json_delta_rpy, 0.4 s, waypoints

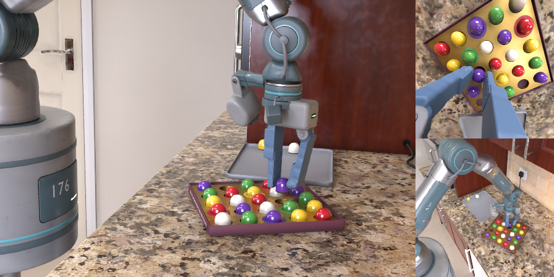R 581 21 52, -1 0 -100, -95 32 1, 25. Camera 727 -976 361, -26 94 -23, 96 27 2

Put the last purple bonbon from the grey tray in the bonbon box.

{"arm": {"position": {"x": 1.5, "y": 3.5, "z": -17.1}, "rotation": {"roll": 0.2, "pitch": 0.0, "yaw": 0.7}}}
